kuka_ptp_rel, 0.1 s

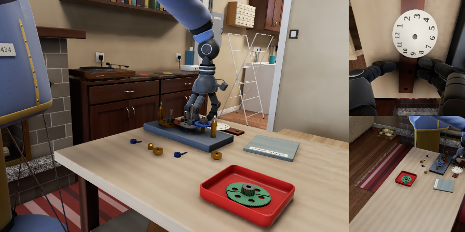R joints 111 3 -117 85 -66 23 -64, 802 135 10, 0 0 -100, -56 -83 0, 50, tips 0 -37 160, 15 36 162, -15 36 162. Torso joints 512. Camera 845 -823 278, -15 95 -26, 98 17 4

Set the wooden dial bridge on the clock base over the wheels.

PTP_REL {A1 -0.22, A2 -0.03, A3 -0.13, A4 -0.14, A5 0.12, A6 -0.14, A7 -0.09}
GRIP(50.1)
